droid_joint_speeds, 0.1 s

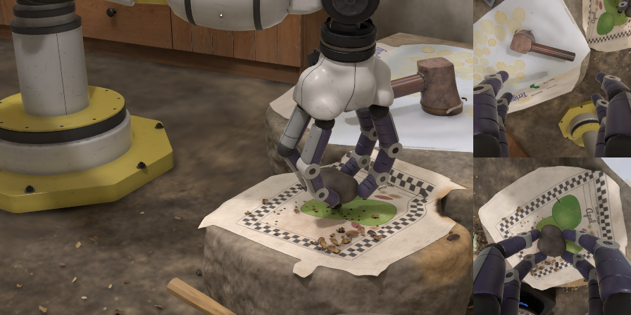R joints 99 4 -83 38 88 -89 -33, 970 -92 261, -13 9 -99, 40 92 4, 49, tips 30 -39 234, 29 35 234, -29 35 233, -29 -26 233. L joints 115 42 -85 103 -83 99 -36, 751 273 499, 0 0 -100, -15 -99 0, 202, tips 29 117 235, 29 -117 235, -29 -117 235, -29 117 235. Torso joints 102. Camera 1685 -1052 813, -65 66 -39, 72 69 -3

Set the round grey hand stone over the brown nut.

[-0.07, -0.09, 0.10, -0.29, 0.06, -0.01, 0.48, 0.83, 0.000, 0.000, 0.000, 0.000, 0.000, 0.000, 0.000, 0.000, 0.000, 0.000, 0.000, 0.000, -0.01, 0.00, -0.01, 0.00, 0.00, -0.01, 0.00, 0.00, 0.000, 0.000, 0.000, 0.000, 0.000, 0.000, 0.000, 0.000, 0.000, 0.000, 0.000, 0.000, 0.004]
